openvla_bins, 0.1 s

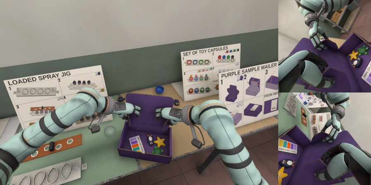R 99 113 528, -9 46 88, -88 -45 15, 33, tips 13 17 105, 17 62 105, 3 62 105. L -31 99 545, 22 49 84, -96 28 9, 33, tips 13 -17 105, 18 -62 105, 3 -62 105. Base. Camera 1407, -1 -74 -67

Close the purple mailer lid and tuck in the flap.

136 127 123 124 135 121 93 128 128 128 128 128 128 128 128 128 120 125 125 128 120 136 93 128 128 128 128 128 128 128 128 128 128 128 128
